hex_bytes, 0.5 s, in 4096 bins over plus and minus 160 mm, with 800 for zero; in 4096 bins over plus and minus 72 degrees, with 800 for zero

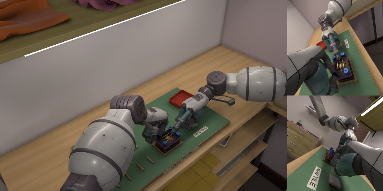R 125 775 733, -47 79 -39, -62 -61 -49, 0, tips 44 95 117, 40 136 150, 8 49 80. L 22 738 658, 0 100 0, -59 0 -81, 0, tips 21 -46 132, 27 -71 134, 9 -56 78. Base. Camera 799, -2 63 78, 100 3 0

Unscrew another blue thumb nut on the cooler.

800800800800800800FFF8008008008008008008008008008118138017FC804639FFF8198027F3800800800800800800800800800
